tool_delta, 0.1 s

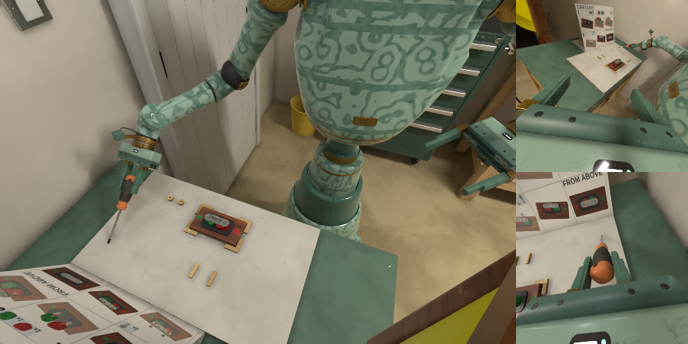R -378 601 472, -31 58 -75, -92 0 39, 34. L 388 403 368, -90 39 -20, -24 -5 97, 110. Base. Camera 709, -1 75 66, 100 1 0

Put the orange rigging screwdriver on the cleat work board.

R469500506500500500494 L500500500 B500500500
